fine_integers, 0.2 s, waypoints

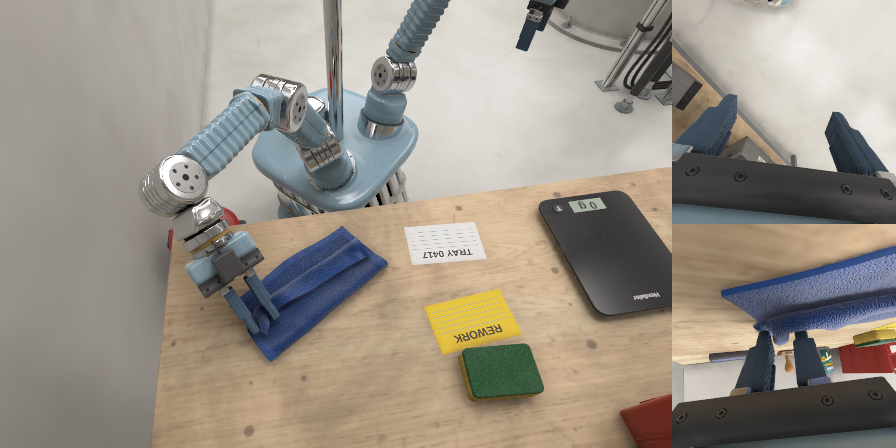R 372 -712 933, 74 -19 -64, 25 97 0, 24. L 425 202 947, 0 0 -100, 0 100 0, 94. Camera 593 -801 1477, -35 44 -83, 80 60 -3
37215,-71240,93261,2888,22552,-1285,2360,42474,20165,94705,1,-31395,-17,9400

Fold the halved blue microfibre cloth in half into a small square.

35813,-70869,93376,2895,22568,-1307,2360,42476,20169,94703,0,-31406,-1,9400
